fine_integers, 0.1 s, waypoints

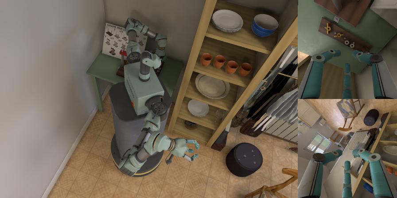R 86 -540 621, 78 -27 -56, 26 96 -11, 30, tips 0 -23 147, 20 11 147, -20 11 147. L 352 450 174, -1 1 -100, -30 95 1, 37, tips 0 24 147, 23 -13 147, -25 -14 147. Base. Camera -333 -817 1713, 24 49 -84, 93 -36 6
8646,-54010,62143,2179,21636,-2688,3008,0,-2336,14678,1985,1136,14675,-1986,1138,14674,35178,45012,17409,4765,-30964,-148,3678,0,2360,14669,2344,-1350,14687,-2467,-1430,14706,0,0,0

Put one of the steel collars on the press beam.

8597,-53952,62171,2189,21639,-2675,3022,0,-2321,14675,1978,1193,14701,-1979,1194,14700,35612,44748,10094,5324,-30918,-28,1785,0,1664,14420,1675,-969,14381,-1751,-999,14399,-1,9,-5
